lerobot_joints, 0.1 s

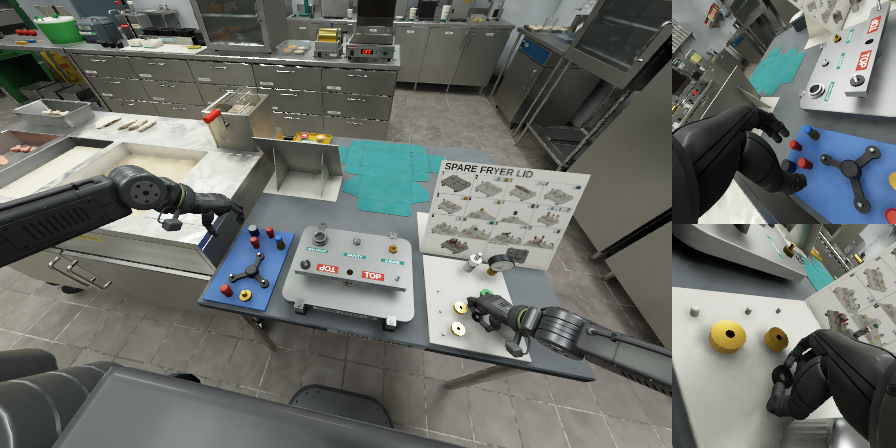R joints 69 78 -116 109 35 -14 39, 401 -327 808, 0 0 -100, 87 50 0, 12, tips 14 21 90, 15 56 91, 5 37 56, -8 34 51, -17 33 46. L joints 111 90 -120 116 93 -45 -12, 443 350 1004, 0 0 -100, -82 57 0, 51, tips 12 -7 104, 20 -71 105, 5 -71 105, -8 -34 55, -18 -33 50. Torso joints 772. Base. Camera 128 14 1439, 64 12 -76, 18 -98 0
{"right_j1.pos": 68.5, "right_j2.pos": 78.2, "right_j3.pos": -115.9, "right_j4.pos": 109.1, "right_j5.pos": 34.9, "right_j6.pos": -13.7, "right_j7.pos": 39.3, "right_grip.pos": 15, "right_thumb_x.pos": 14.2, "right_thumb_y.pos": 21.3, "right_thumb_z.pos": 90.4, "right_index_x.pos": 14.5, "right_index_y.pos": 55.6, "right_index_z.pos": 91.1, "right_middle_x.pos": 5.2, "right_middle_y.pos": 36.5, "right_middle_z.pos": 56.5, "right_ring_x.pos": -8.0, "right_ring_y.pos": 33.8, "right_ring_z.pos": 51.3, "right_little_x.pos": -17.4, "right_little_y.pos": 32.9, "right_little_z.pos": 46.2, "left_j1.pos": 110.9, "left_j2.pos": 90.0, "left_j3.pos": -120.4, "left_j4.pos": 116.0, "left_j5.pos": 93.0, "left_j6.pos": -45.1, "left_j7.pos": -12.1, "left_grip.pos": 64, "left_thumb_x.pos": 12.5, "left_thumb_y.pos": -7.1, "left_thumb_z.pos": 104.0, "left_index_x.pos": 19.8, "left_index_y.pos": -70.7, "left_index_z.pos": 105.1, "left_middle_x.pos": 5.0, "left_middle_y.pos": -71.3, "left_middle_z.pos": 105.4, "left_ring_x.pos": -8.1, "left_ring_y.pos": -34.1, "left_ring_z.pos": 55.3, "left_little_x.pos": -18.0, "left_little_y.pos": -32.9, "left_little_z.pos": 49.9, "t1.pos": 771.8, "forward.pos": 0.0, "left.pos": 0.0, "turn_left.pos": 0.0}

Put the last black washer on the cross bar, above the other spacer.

{"right_j1.pos": 69.1, "right_j2.pos": 78.4, "right_j3.pos": -116.3, "right_j4.pos": 109.4, "right_j5.pos": 35.5, "right_j6.pos": -13.8, "right_j7.pos": 38.7, "right_grip.pos": 0, "right_thumb_x.pos": 14.2, "right_thumb_y.pos": 26.3, "right_thumb_z.pos": 88.4, "right_index_x.pos": 15.5, "right_index_y.pos": 49.5, "right_index_z.pos": 89.0, "right_middle_x.pos": 5.2, "right_middle_y.pos": 36.5, "right_middle_z.pos": 54.8, "right_ring_x.pos": -8.0, "right_ring_y.pos": 33.8, "right_ring_z.pos": 49.6, "right_little_x.pos": -17.3, "right_little_y.pos": 32.9, "right_little_z.pos": 45.1, "left_j1.pos": 110.9, "left_j2.pos": 90.1, "left_j3.pos": -120.4, "left_j4.pos": 116.0, "left_j5.pos": 93.0, "left_j6.pos": -45.1, "left_j7.pos": -12.1, "left_grip.pos": 64, "left_thumb_x.pos": 12.5, "left_thumb_y.pos": -7.3, "left_thumb_z.pos": 104.1, "left_index_x.pos": 19.8, "left_index_y.pos": -70.5, "left_index_z.pos": 105.1, "left_middle_x.pos": 5.1, "left_middle_y.pos": -71.1, "left_middle_z.pos": 105.4, "left_ring_x.pos": -8.1, "left_ring_y.pos": -34.1, "left_ring_z.pos": 54.8, "left_little_x.pos": -17.9, "left_little_y.pos": -32.9, "left_little_z.pos": 50.0, "t1.pos": 771.7, "forward.pos": 0.0, "left.pos": 0.1, "turn_left.pos": 0.0}
